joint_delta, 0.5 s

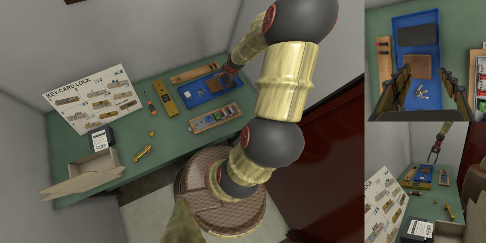R joints 17 16 30 105 -2 11 60, 584 -179 140, 30 -9 -95, -93 -26 -27, 63. Torso joints 319. Base. Camera 29 170 938, 38 -6 -92, -17 -99 -1

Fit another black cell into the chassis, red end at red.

R483639443316517591497500
